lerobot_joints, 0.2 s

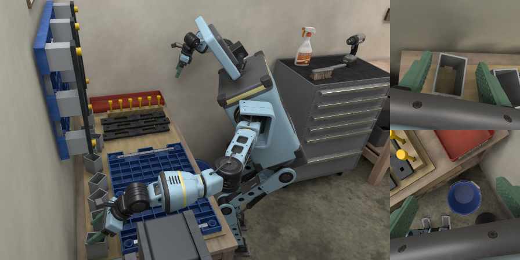R joints 144 76 -86 124 -86 92 44, 457 -350 230, 37 3 -93, 9 -100 0, 110. L joints 121 79 -91 58 -81 44 -12, 591 740 122, 70 15 -70, 21 -98 0, 62. Torso joints 345. Base. Camera 251 1359 974, 4 -83 -56, -100 -8 5
{"right_j1.pos": 143.8, "right_j2.pos": 75.6, "right_j3.pos": -86.2, "right_j4.pos": 124.0, "right_j5.pos": -86.3, "right_j6.pos": 92.1, "right_j7.pos": 44.1, "right_grip.pos": 100, "left_j1.pos": 120.5, "left_j2.pos": 78.8, "left_j3.pos": -90.5, "left_j4.pos": 58.4, "left_j5.pos": -80.9, "left_j6.pos": 43.6, "left_j7.pos": -11.9, "left_grip.pos": 57, "t1.pos": 344.6, "forward.pos": 0.0, "left.pos": 0.0, "turn_left.pos": 0.0}

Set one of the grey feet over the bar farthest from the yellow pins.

{"right_j1.pos": 143.8, "right_j2.pos": 75.5, "right_j3.pos": -86.2, "right_j4.pos": 124.0, "right_j5.pos": -86.3, "right_j6.pos": 92.1, "right_j7.pos": 44.1, "right_grip.pos": 100, "left_j1.pos": 118.6, "left_j2.pos": 78.7, "left_j3.pos": -90.8, "left_j4.pos": 58.1, "left_j5.pos": -79.7, "left_j6.pos": 41.7, "left_j7.pos": -12.6, "left_grip.pos": 57, "t1.pos": 344.6, "forward.pos": 0.0, "left.pos": 0.0, "turn_left.pos": 0.0}
